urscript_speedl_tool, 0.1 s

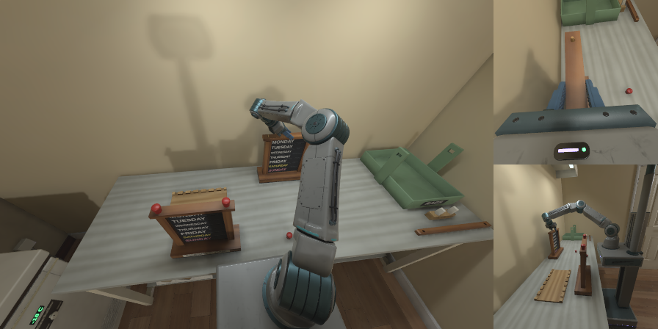R 220 487 705, 74 67 9, 11 1 -99, 35. Base. Camera 800, 0 71 71, 100 0 0

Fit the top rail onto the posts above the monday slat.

speedl(in_tool([-0.010, 0.001, 0.013, 0.00, 0.00, 0.00]), a=5)
rq_move(254)
set_base([0.000, 0.000, 0.00])
